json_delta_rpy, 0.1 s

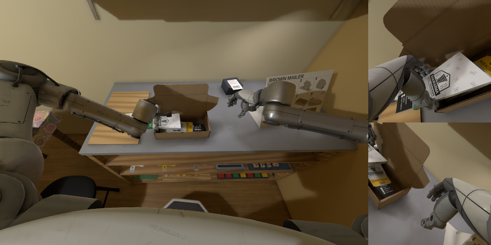R 600 -213 1005, 7 4 -100, 89 46 8, 60, tips 12 13 134, 25 89 135, 6 89 136, -12 89 131. L 550 191 929, 0 0 -100, -97 -24 0, 73, tips 11 -5 134, 25 -94 136, 6 -94 135, -11 -93 131. Base. Head 5 53. Camera 130 6 1492, 60 5 -80, 9 -100 0

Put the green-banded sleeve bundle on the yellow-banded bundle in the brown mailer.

{"right": {"position": {"x": 0.1, "y": -0.4, "z": -0.1}}, "left": {"position": {"x": 3.9, "y": -23.5, "z": 0.1}, "grip": 0.56, "thumb": {"thumb_x": 0.0, "thumb_y": -0.1, "thumb_z": 0.9}}}
